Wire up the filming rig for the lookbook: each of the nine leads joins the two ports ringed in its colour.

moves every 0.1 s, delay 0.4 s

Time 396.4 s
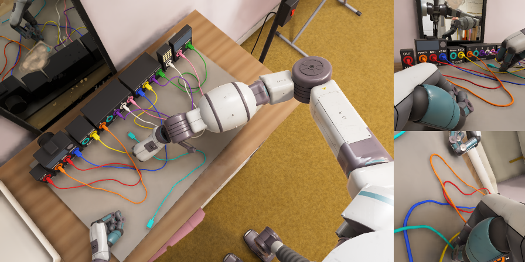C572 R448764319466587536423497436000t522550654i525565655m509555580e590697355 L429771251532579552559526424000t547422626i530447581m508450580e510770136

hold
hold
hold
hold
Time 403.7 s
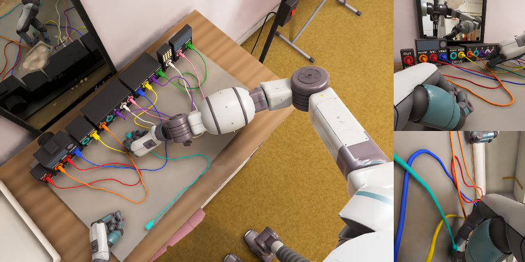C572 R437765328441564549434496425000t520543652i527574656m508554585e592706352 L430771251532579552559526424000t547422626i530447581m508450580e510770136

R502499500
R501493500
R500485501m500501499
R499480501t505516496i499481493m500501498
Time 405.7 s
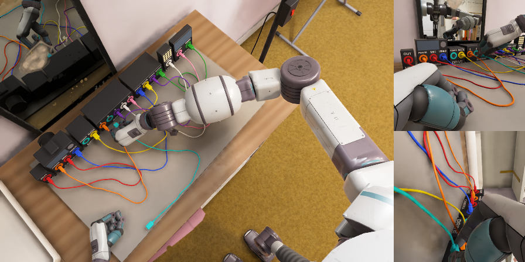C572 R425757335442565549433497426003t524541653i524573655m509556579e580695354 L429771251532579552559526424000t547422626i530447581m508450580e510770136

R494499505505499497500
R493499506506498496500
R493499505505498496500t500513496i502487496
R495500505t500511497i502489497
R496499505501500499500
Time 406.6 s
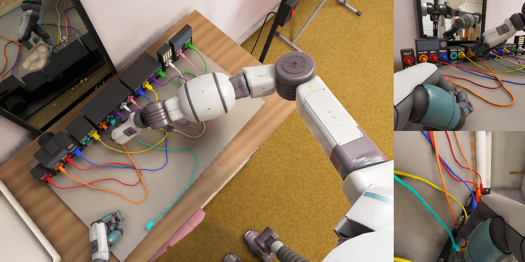C572 R421756339444564553435507424003t523541653i524574655m509556579e574689354 L429771251532579552559526424000t547422626i530447581m508450580e510770136

Rt500516495i502483494
Rt501518494i503481493
Rt501524492i504476491
Rt503535486i507466484 L499505500
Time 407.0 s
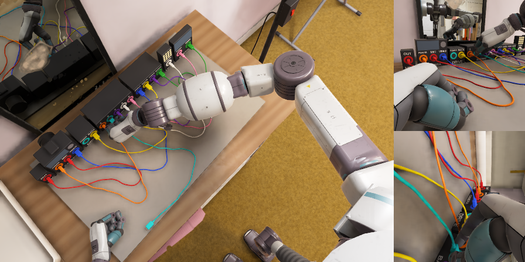C572 R420756339445564553435507424003t523541653i524573656m509556579e573688354 L430771251532579552559526424000t547422626i530447581m508450580e510770136

Rt503536485i507464483 L500510500
Rt503536484 L501513500
R498501502i507464482 L501513500
R496501504 L500511499
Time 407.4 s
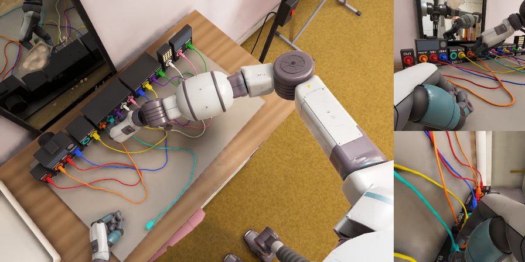C572 R420756340445564553435507424003t523541653i524573655m509556579e573688354 L429771251532579552559526424000t547422626i530447581m508450580e510770136

R494502507
R493502509 L500510500
R492502510
hold
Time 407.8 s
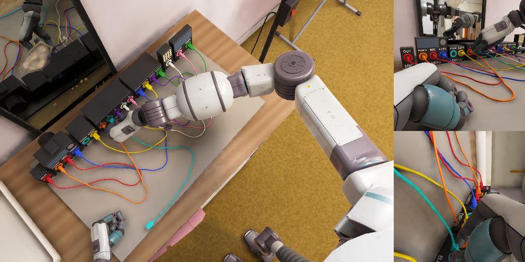C572 R420756340445564553435507424002t523542653i524573655m509556579e572688354 L430773251531579552559527424000t547422626i530447581m508450580e511770136

R495502506
Lm500502499
R496502505 Lm500503499
R498501502
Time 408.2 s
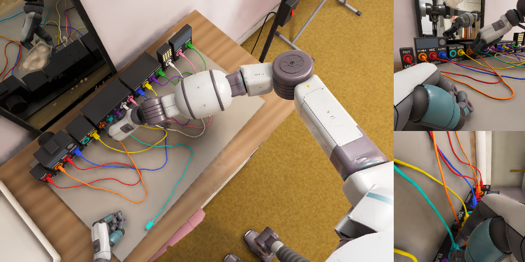C572 R419756341444564553435507424002t523542653i525573655m509556579e571687354 L430774251531580551558527423000t547422626i530447581m508449580e511770136

R500501499 L501508499
R500500499 L500499499m500503499
L500491499501499497500m500503498
L500489500
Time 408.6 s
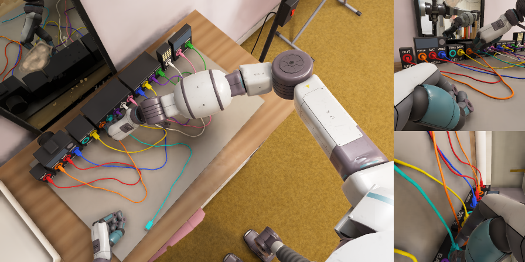C572 R419756341444564553435507424002t523542653i525573655m509556579e571687354 L429774251531580551558526423000t547422626i530447581m508449581e511770136

L500494501m500499500e501500505
Lm500498501
hold
Rt502527490i505472488
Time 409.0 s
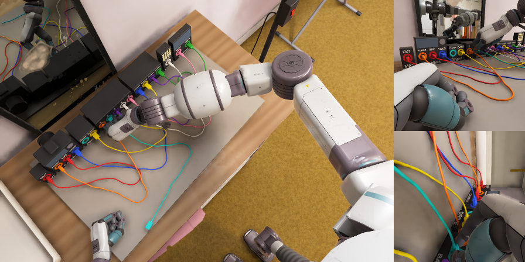C572 R419756341445564554435507424002t523542653i524573655m509556579e572688354 L429771251532580551559525423000t547422626i530447581m508452579e510769136

Rt500510497i501490497
Rt500499500i501500500
Ri500501500
Ri500501500
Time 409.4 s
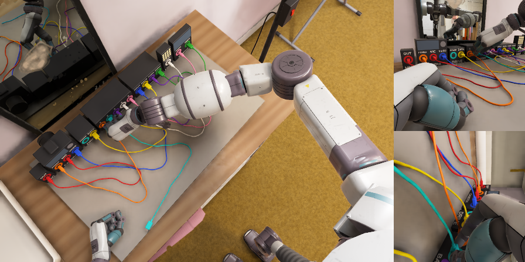C572 R419756341445564553435507424002t522542653i524573655m509556579e572688354 L429771252533579552560525424000t547422626i530447581m508450580e510770137

Rt500500499
Rt500498499i500502499
Rt500494500i499507499m500499503
Rt499493500i499509499m500497505
Rt499496501i498509500m500499510
Ri499508501
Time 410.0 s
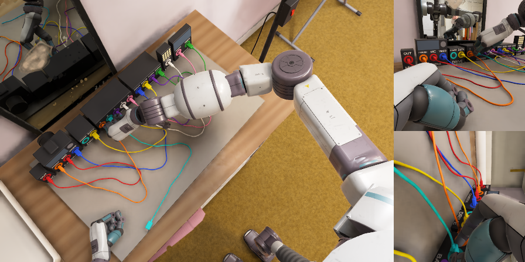C572 R419756341444564553435507424006t522539653i524575656m509556579e571687354 L429771251532579552560525424000t547422626i530447581m508450580e510770137

Rm500500505
R499500500i499508501m500500503
R499495500m500500503
R499488499t499497501
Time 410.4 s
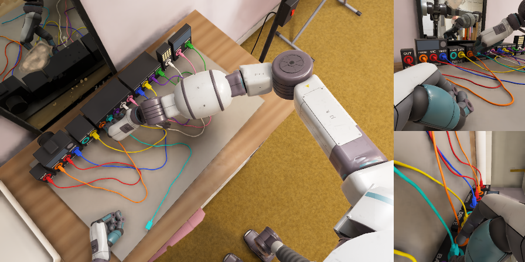C572 R419756341444564553435507424011t522535653i523579654m509553586e572687354 L430770252532579552560525424000t547422626i530447581m508450580e510770137

R500481498t500499500i499505501m500501502
R503477497i500499501
R510476492t500501499i500496500m500500501
R516475484499499500500t500501500i501494500
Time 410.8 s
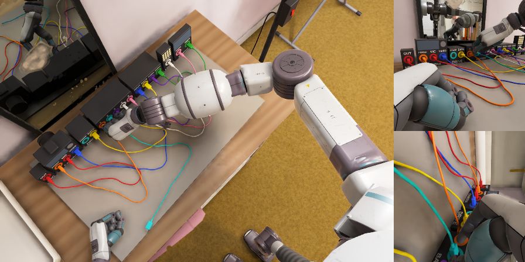C572 R419754341444564553435507424015t522534653i523584654m509554591e572686354 L430771252532579552560525424000t547422626i530447581m508450580e510770137

R520475473496496497500e511478508
R521475463492492495500e508465509
R521477456489488493500e505467507
R520482452488485491500e503484503
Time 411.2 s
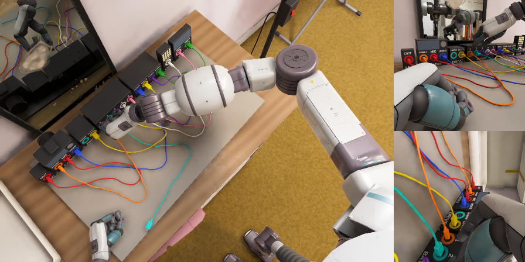C572 R422744338444564553435507424015t522534653i523585655m509554592e576682356 L429771251533579552560525424000t547422626i530447581m508450580e510770137

R520486450489482491500e500496500
R520491448492478492500
R520496448495475493500
R520499448497473495500
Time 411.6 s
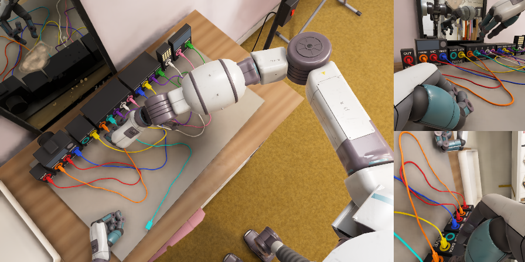C572 R431735321443573538446502416013t522534653i523582655m509554593e579671359 L430771251533579552560525424000t547422626i530447581m508450580e510770137

R519500450498472497500e488519494
R518501454498471500500e486519493
R516502459498471502500e486520492
R515505461498471503500e484522490
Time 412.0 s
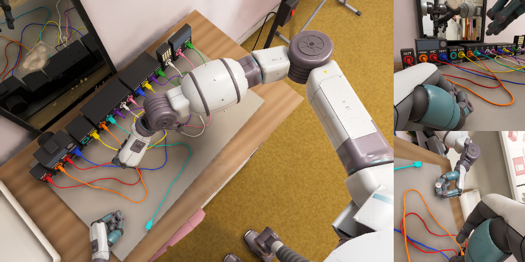C572 R440731298443582512476498403013t522534653i523582655m509554593e577675358 L430771251532579552560525424000t547422626i530447581m508450580e510769137

R514510463498472504500e483525488
R513517465497472505500e482528485
R512524468496472505500e481530483
R511529470495472506500e480532481
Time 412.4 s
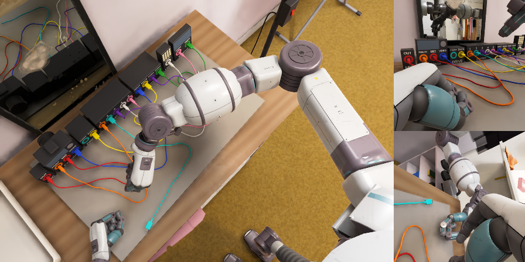C572 R447731278443581486518496402013t522534653i523582655m509554593e571683355 L429771251532579552560525424000t547422626i530447581m508450580e510770137

R510534471494473506500e479532479
R509532473494475506500e478527479
R507528477495479505500e480521480
R506524481497482504500
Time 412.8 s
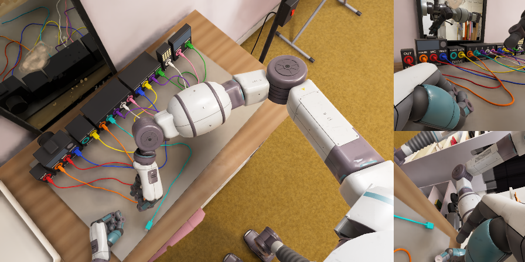C572 R453739263447575459557495418013t522534653i523582655m509554593e564696348 L430771251532579552560525424000t547422626i530447581m508450580e510770137

R504516487498487503500
R503511491499492501500
R502505496
R501502498500499500500
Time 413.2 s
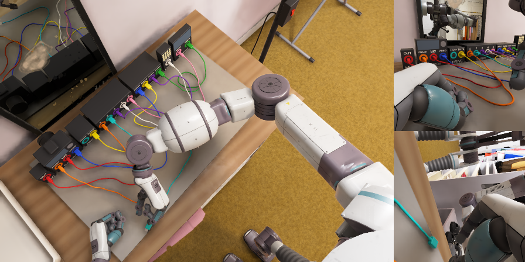C572 R457751251459566437582496443013t522534653i523582655m509554593e556705340 L429771251532579552560525424000t547422626i530447581m508450580e510769137

hold
hold
R499504501501500501500t500499500i500501500
R499509501502499502500
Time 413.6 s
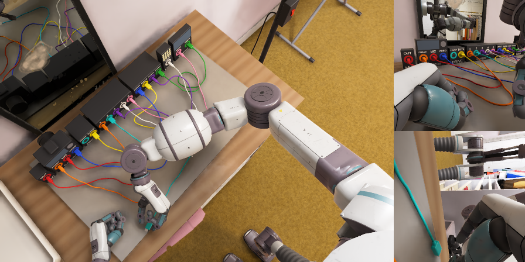C572 R459755247465564432588496452013t522534653i523582655m509554593e553708337 L429771251532579552560525424000t547422626i530447581m508450580e510769137

R500513501502499503500
R500514501t500499500i499501500e502503500
R500514501e501503500
R500513500500500501500e500504498
